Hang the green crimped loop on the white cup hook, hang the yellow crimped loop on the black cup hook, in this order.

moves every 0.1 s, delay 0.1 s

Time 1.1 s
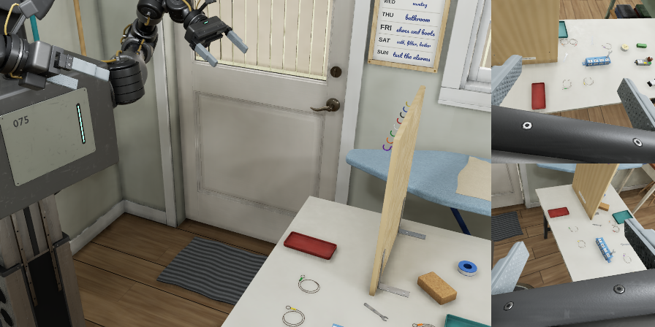C530 R424591484570550551570463439110e362576392 L487616597567550445434508426110e411627668

hold
B501500503
B503500510
B505500520
L501500500 B507500530
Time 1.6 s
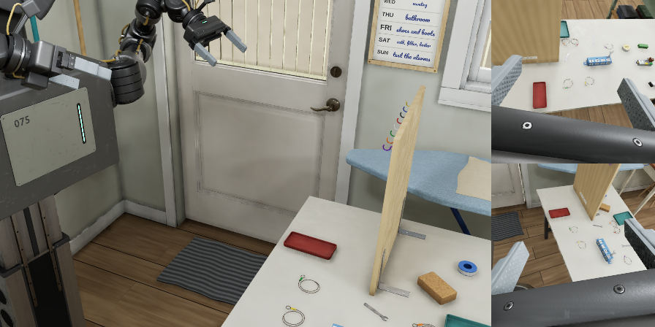C530 R425591485569550552571463440110e364576392 L486616599568550446435508424110e410627668

B510500539
L500500501 B513501548
B514501556
B516501562
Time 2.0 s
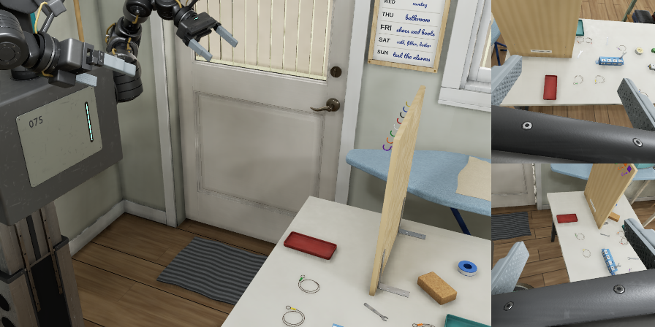C530 R435591491562550561578463450110e384576391 L480616612575550456446508416110e398627670

R500500501 L500500501 B518501567
B519501572
R501500501 B519501576
B520502578
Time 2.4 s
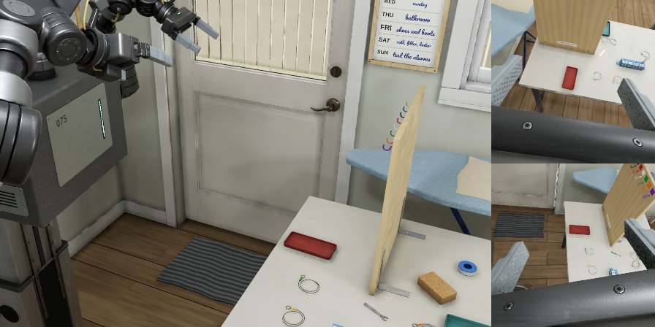C530 R451591505546550574588463470110e429576396 L465616633583550475467508406110e368627669

L499500501 B520502579
B520502578
B520502575
B519501572
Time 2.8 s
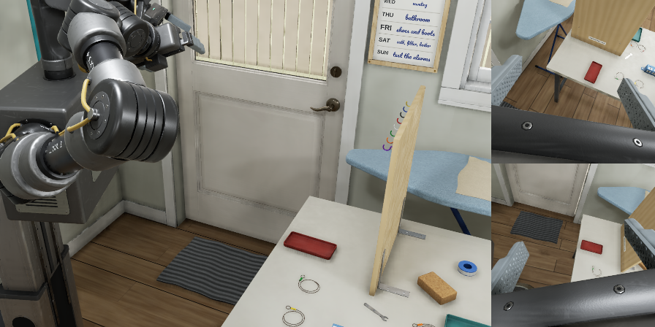C530 R461591521529550582592463490110e459576407 L447616649587550493488507401110e348627664

B518501568
B517501565
L500500500 B515501559
B513501551
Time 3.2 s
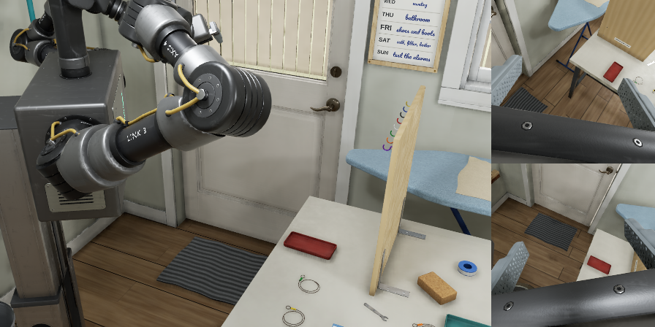C530 R468591537511550586593463509110e490576426 L429616660586550511509507401110e328627654

B511501542
L500500499 B509501533
B506501523
R500500498 B503501514
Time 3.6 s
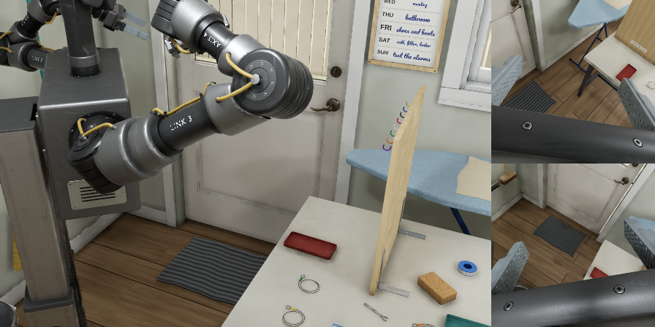C530 R471591548500550587591463521110e509576444 L416616665584550522521507403110e315627645

L500499499
L500499499
hold
hold
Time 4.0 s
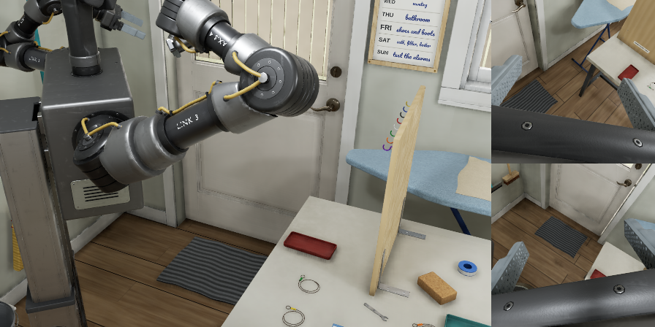C530 R471591548500550587590463522110e510576444 L415616665584550523522507403110e314627644

hold
R508509502499502501460
R515520504498504502460
R525533506497506503460
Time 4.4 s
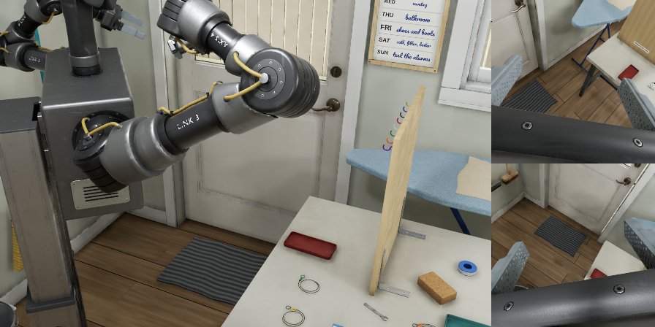C530 R473593549501550586591464521108e510577445 L415616665584550523522507403110e314627644

R533542508496508504460
R538547509495509505460
R538548509495509504460
R538548508495509504460
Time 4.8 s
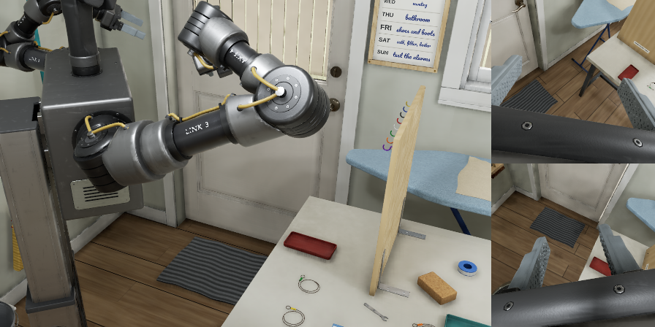C530 R485609552506556583595470513050e516586448 L415616665584550523522507403110e314627644

R537548508495510504467
R535549507495510505500
R534551506495510504500
R533552505496509504500e509535504
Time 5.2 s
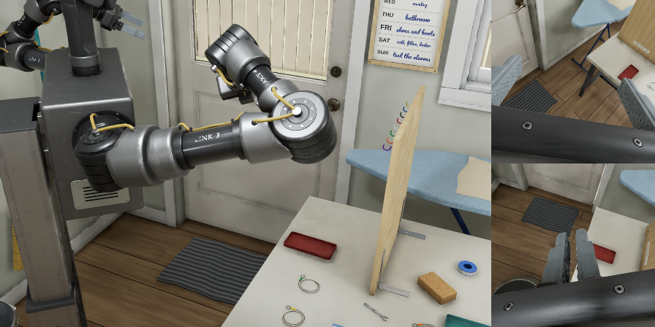C530 R500629556513562578597477502009e522599452 L415616665584550523522507403110e314627644

R531554504496509504500
R528554501496509504500
R525555500496509504500
R523556498496509504500
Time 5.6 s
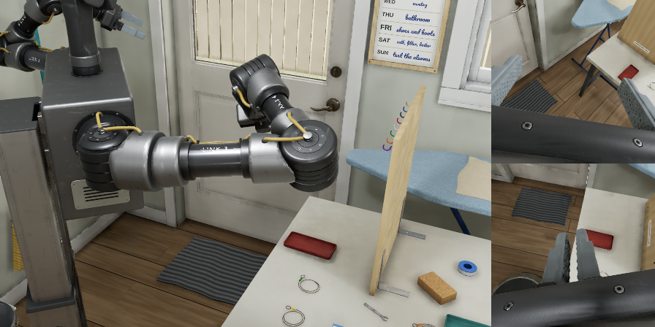C530 R512651557518567572598482492009e525614454 L415616665584550523522507403110e314627644

R521557497496509504500
R518557495496508504500
R516558494497508504500
R513559493497508504500
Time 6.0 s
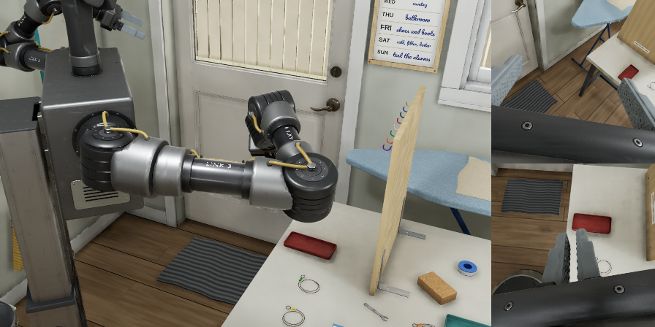C530 R520674556522572565597487481009e525630454 L415616665584550523522507403110e314627644

R511559491497508504500
R510559491497507504500e490538492
R510559490497507504500e489535491
R510558491497507504500
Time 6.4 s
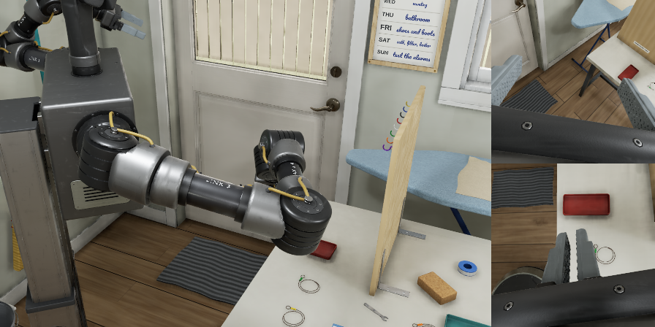C530 R524698553524576560596492472009e522647452 L415616665584550523522507403110e314627644

R510559490497507504500
R509559490497508503500
R509559490498508503500
R509558491498507503500
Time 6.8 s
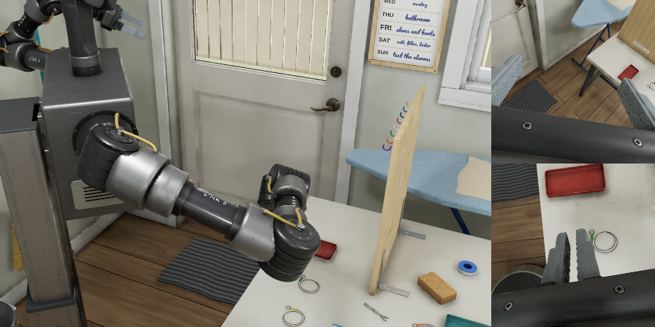C530 R528721549526580554593496462009e517661449 L415616665584550523522507403110e314627644

R510559491497507504500
R510559491497507504500
R509554492498507503500
R507544494498506502500
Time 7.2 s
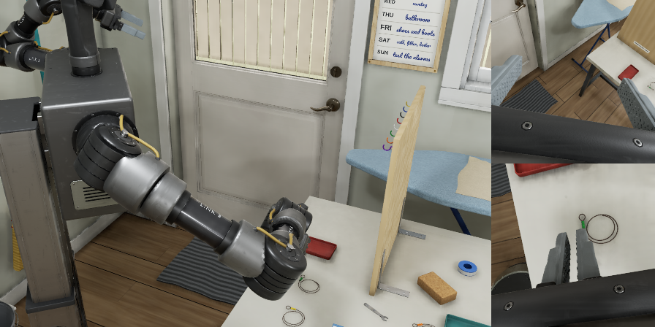C530 R532745545526584548589499454009e511673449 L415616665584550523522507403110e314627644

R505531496499504502500
R503516498
hold
hold
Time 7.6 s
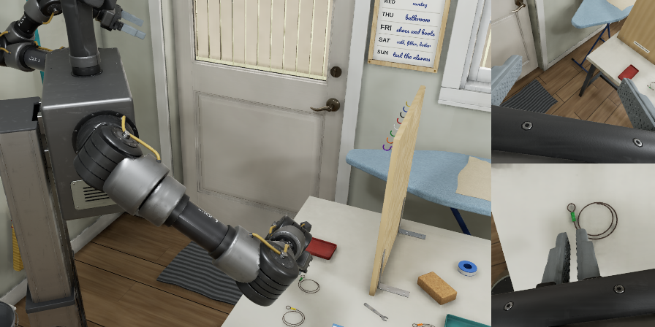C530 R534757544526585545587500450009e507679451 L415616665584550523522507403110e314627644

hold
hold
R503507505
R507514510
R509522515500499500500
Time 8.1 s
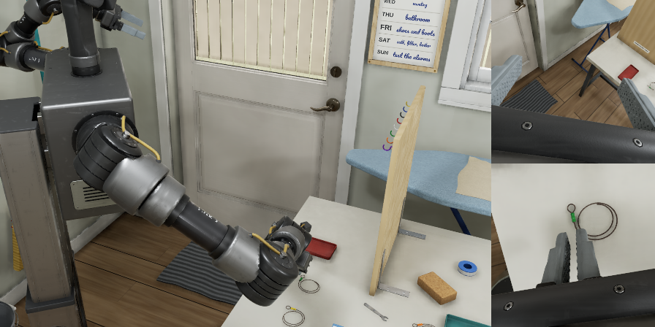C530 R535758545526585545587500450009e507680454 L415616664584550523522508403110e314627644

R511525517
R509523515
R506518511
R504514506
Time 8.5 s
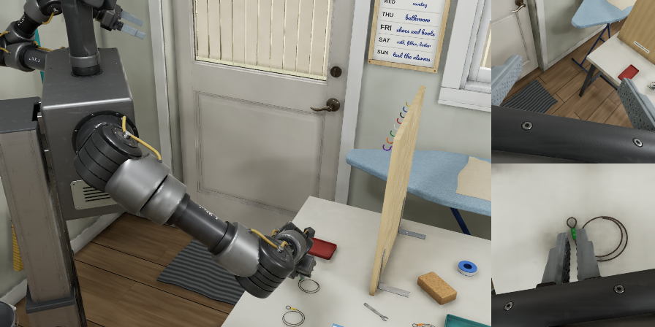C530 R538767551525585546587500451009e506683462 L415616665584550523522507403110e314627644

R501511503
R501506501
hold
hold
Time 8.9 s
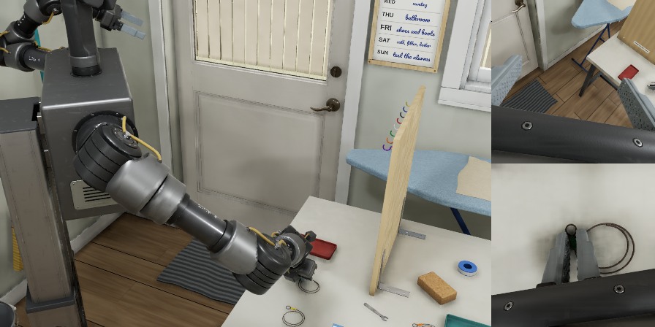C530 R539771552526585546587500450009e505684465 L415616664584550523522507403110e314627644

hold
R500502500500499500491
hold
hold
hold
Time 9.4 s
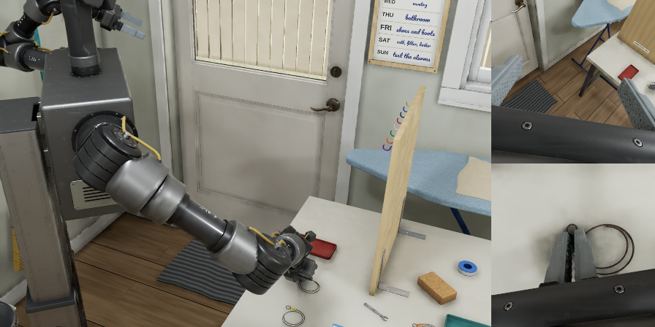C530 R539771552526585546587500451005e505684465 L415616664584550523522507403110e314627644

R499496500
R499486500
R501471502500501500500
R504456503500503500500
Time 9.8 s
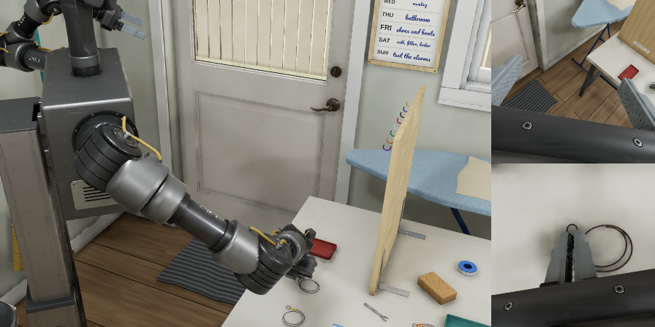C530 R539767553526585546587500451005e506683464 L415616665584550523522507403110e314627644

R506446504500505500500
R506443506501505499500
R507443506501505499500
R508442507501505499500
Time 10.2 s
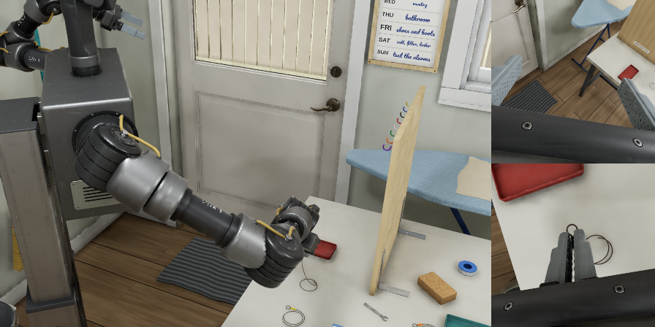C530 R541743555530584545584500445005e512674461 L415616665584550523522507403110e314627644

R510442509500505500500
R511443511500506500500
R513445513501506499500
R516445515501506499500
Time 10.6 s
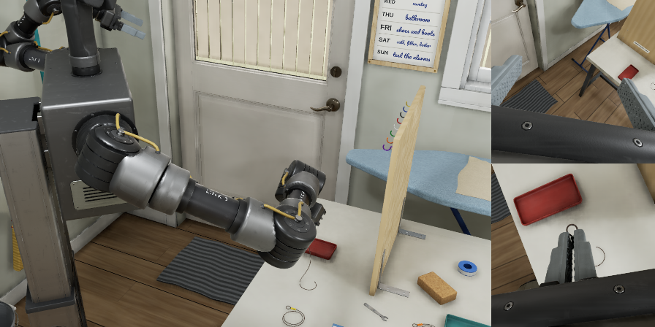C530 R545724558534583544580500440005e517666464 L415616664584550523522508403110e314627644

R518446518501506499500
R520448520500506499500
R522451522501506499500
R524452524501506499500
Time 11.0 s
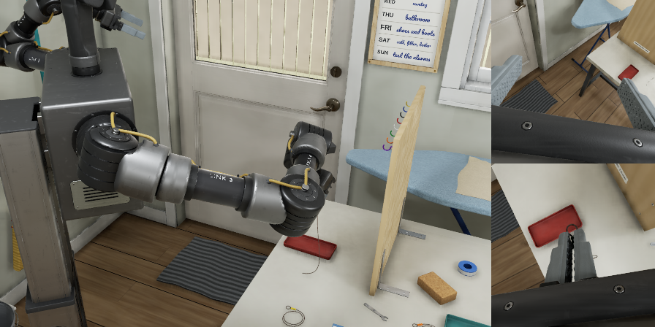C530 R553700566539582542574499433005e523650477 L415616665584550523522508403110e314627644

R525453525501506499500
R525454525501506499500
R526454526501506499500
R526455526501506499500
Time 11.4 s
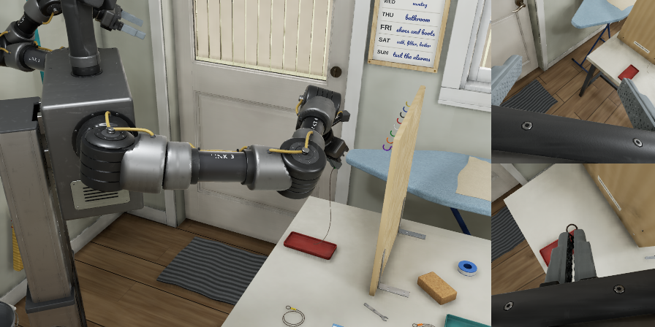C530 R562684575542581540569500427005e524639487 L415616665584550523522508403110e314627644

R527454524501507498500
R528453521502509497500
R529456513503511496500
R529461501505514495500
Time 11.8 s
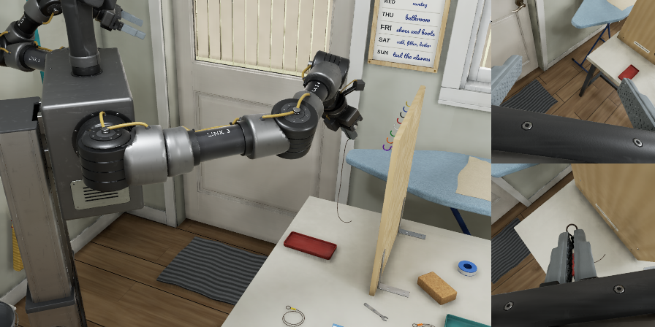C530 R574664585549579536559500419005e520620504 L415616665584550523522507403110e314627644

R528468488505517494500
R527472479505517492500
R524477477503515491500
R519483480502511493500
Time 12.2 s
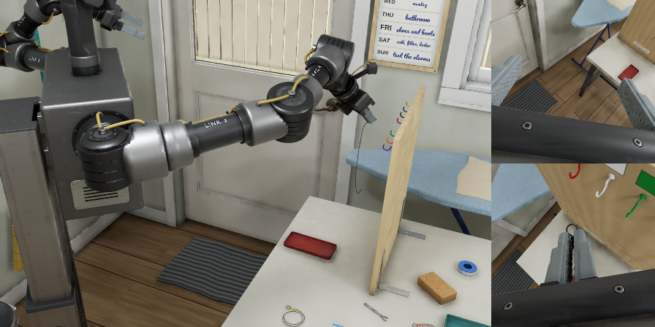C530 R584653580562573530542501409005e519615504 L415616665584550523522507403110e314627644

R511489488501507495500
R505495495
hold
hold
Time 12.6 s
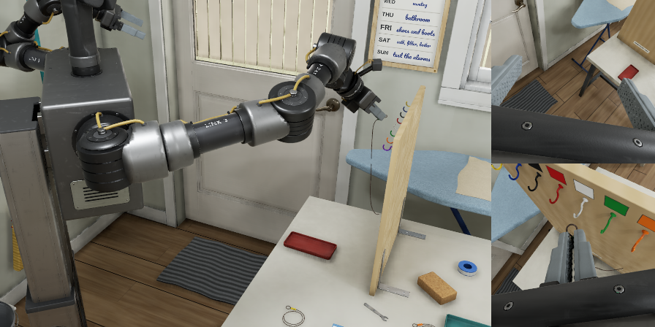C530 R588649576568568525534500406005e520614502 L415616665584550523522507403110e314627644

R500500499
hold
hold
hold
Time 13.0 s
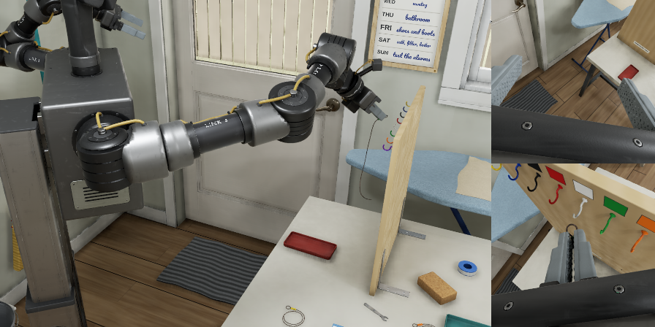C530 R588649576568568525534500406005e520614502 L415616665584550523522507403110e314627644

hold
hold
hold
hold
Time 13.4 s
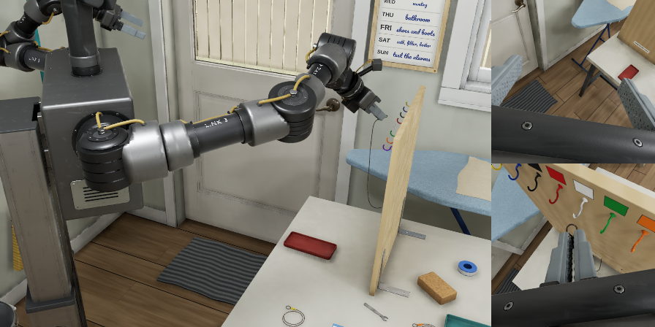C530 R588649576568568525534500406005e520614502 L415616665584550523522507403110e314627644

hold
hold
hold
hold
